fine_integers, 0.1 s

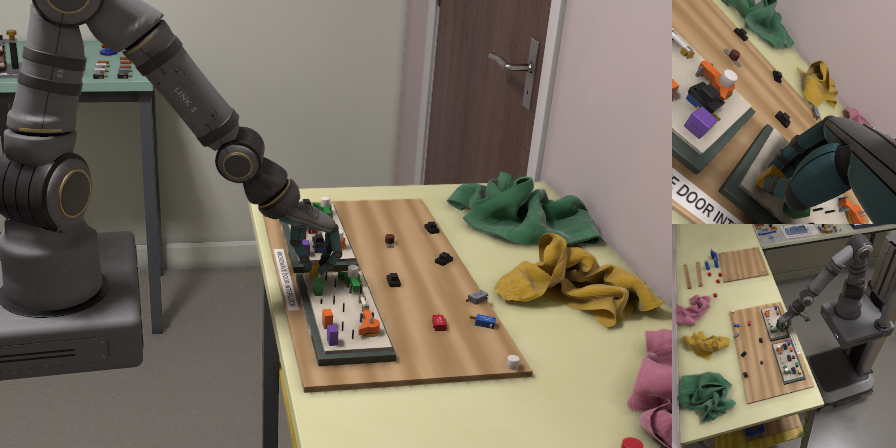R 438 12 53, 4 0 -100, 99 -12 4, 6, tips 13 30 103, 18 48 106, 3 48 105. Base. Camera 169 -1134 676, 23 88 -43, 97 -23 4
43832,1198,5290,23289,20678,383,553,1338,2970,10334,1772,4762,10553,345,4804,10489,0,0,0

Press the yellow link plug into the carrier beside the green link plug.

43600,1304,4232,23310,20713,293,0,1712,5859,8877,1647,2542,9430,445,3704,9989,21,-3,-2
